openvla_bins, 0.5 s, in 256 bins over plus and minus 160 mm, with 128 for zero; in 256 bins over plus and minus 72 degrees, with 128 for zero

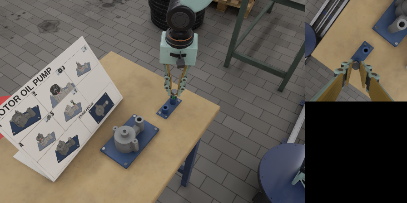R 86 -48 1041, 0 63 77, -99 -8 7, 24. Camera 862, 0 -63 -77

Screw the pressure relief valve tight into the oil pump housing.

115 117 94 128 118 116 0
